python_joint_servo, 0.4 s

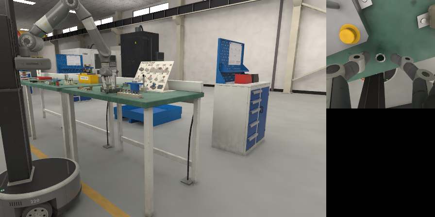R joints 21 40 16 115 -30 32 95, 538 -62 887, 0 0 -100, -3 -100 0, 40, tips 0 -33 176, 30 124 157, 0 31 178, -30 125 157. Torso joints 840. Base. Camera 202 -1734 1065, 44 88 -20, 89 -45 0
arm.servo_j([0.361, 0.705, 0.273, 2.007, -0.531, 0.554, 1.661])
arm.gripper.move(0.040)
arm.move_thumb(0.000, -0.033, 0.176)
arm.move_index(0.030, 0.124, 0.157)
arm.move_middle(0.000, 0.031, 0.178)
arm.move_ring(-0.030, 0.125, 0.157)
torso.move(0.840)
base.move(0.000, 0.000, 0.000)

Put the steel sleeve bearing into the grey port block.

arm.servo_j([0.361, 0.705, 0.272, 2.008, -0.531, 0.553, 1.662])
arm.gripper.move(0.028)
arm.move_thumb(0.000, -0.027, 0.176)
arm.move_middle(0.000, 0.025, 0.178)
